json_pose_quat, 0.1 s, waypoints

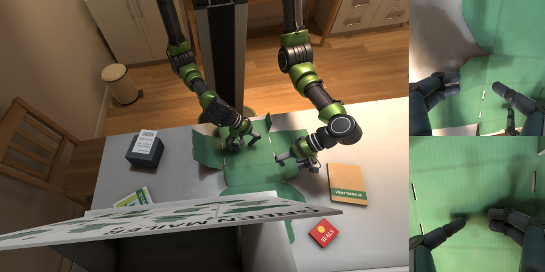R 510 40 7, 20 12 -97, 6 -99 -10, 35, tips 0 -26 130, 12 25 130, -12 26 130. L 624 194 43, 1 -21 -98, 4 -98 21, 50, tips 0 33 130, 12 -34 131, -12 -34 131. Base. Camera 965 -43 806, -55 -9 -83, 3 99 -12
{"right": {"position": [0.510, 0.040, 0.007], "rotation": [0.055, -0.993, -0.026, -0.100], "gripper": 0.035, "thumb": [0.000, -0.026, 0.130], "index": [0.012, 0.025, 0.130], "middle": [-0.012, 0.026, 0.130]}, "left": {"position": [0.624, 0.194, 0.043], "rotation": [0.103, 0.994, 0.023, 0.003], "gripper": 0.050, "thumb": [0.000, 0.033, 0.130], "index": [0.012, -0.034, 0.131], "middle": [-0.012, -0.034, 0.131]}, "base": [0.000, 0.000, 0.000]}

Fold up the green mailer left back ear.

{"right": {"position": [0.509, 0.039, -0.004], "rotation": [0.062, -0.993, -0.027, -0.101], "gripper": 0.043, "index": [0.012, 0.026, 0.131], "middle": [-0.012, 0.043, 0.139]}, "left": {"position": [0.623, 0.164, 0.073], "rotation": [0.104, 0.994, 0.020, 0.006], "gripper": 0.045, "index": [0.012, -0.031, 0.130], "middle": [-0.012, -0.030, 0.130]}}
